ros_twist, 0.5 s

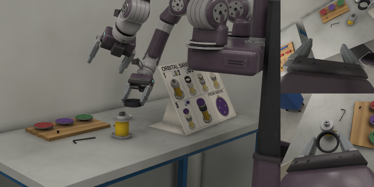R 432 -35 990, -2 76 -65, 100 3 0, 72. L 323 362 1201, 59 -29 -75, -71 -62 -33, 94. Base. Camera -413 1596 1423, 44 -87 -22, -89 -45 3

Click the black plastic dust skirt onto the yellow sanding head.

right_twist: {linear: {x: 0.002, y: 0.102, z: -0.001}, angular: {x: 0.00, y: 0.00, z: 0.00}}
right_gripper: {position: 0.062}
left_twist: {linear: {x: 0.000, y: -0.001, z: 0.000}, angular: {x: 0.00, y: 0.00, z: 0.00}}
left_gripper: {position: 0.094}
cmd_vel: {linear: {x: 0.000, y: 0.000}, angular: {z: 0.000}}
